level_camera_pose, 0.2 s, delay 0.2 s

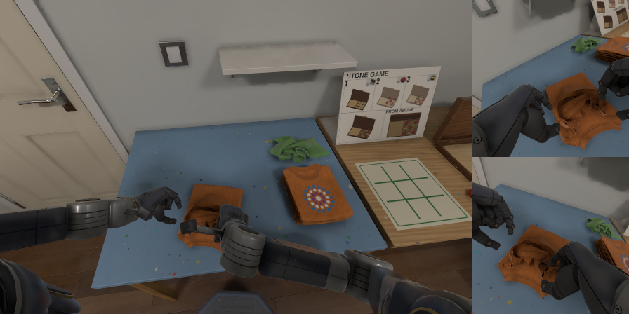R -48 572 212, -31 95 -3, 15 8 99, 18, tips 15 24 124, 15 71 126, 6 43 74, -10 40 66, -21 39 59. L -177 561 257, 37 93 -7, -16 -1 -99, 18, tips 15 -24 124, 15 -70 125, 7 -43 74, -10 -40 66, -22 -39 59. Base. Camera 1459, 0 77 64, 100 0 0
R488643303469595497515508599018t500500500i500500500m500500500r500500500l500500500 L456640314537593493484499401018t500500500i500500500m500500500r500500500l500500500 B500500500

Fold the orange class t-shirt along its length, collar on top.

R485643311472595491515514598018l499500500 L457639327539592494484500401018i500501500l500500499
